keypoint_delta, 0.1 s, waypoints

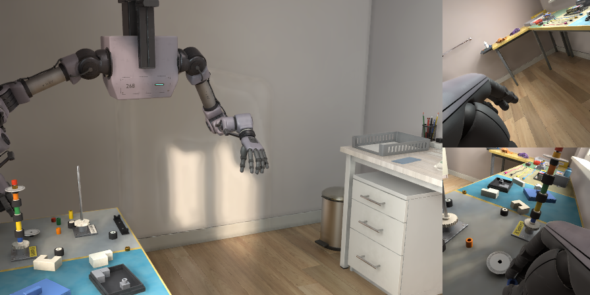R -658 549 1481, 35 93 15, 42 -1 -91, 7, tips 15 34 125, 21 56 127, 5 56 125, -12 41 61, -27 38 55. L 105 517 1853, -7 96 -26, -38 22 90, 96, tips 15 12 123, 26 -105 124, 5 -106 125, -16 -106 122, -40 -102 103. Base. Camera 1379, 0 22 97, 100 0 0

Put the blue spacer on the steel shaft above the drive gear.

R538466490507498494500498507t501507498i500496498m500498499r500499501l500500500 L500499499500500502500503502 B500500500
